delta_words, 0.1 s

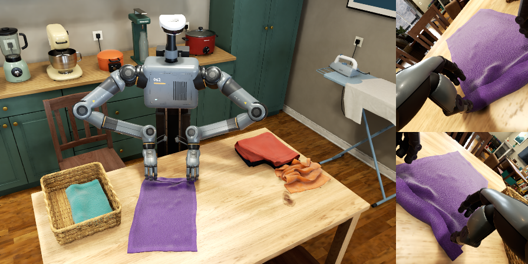R -198 1103 1350, -1 100 -1, 14 -1 -99, 48, tips 17 14 124, 26 79 125, 6 78 125, -15 76 121. L -5 1102 1351, 0 100 -1, -4 1 100, 47, tips 17 -15 123, 26 -79 125, 6 -78 125, -15 -78 121. Base. Camera 1915, 2 53 85, 100 -3 0

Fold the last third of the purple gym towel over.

R up 10 cw 1 close 1t500501500i500500500m500500500r500503499 L up 10 open 1t500500500i500500500m500499500r500499500 B500500500
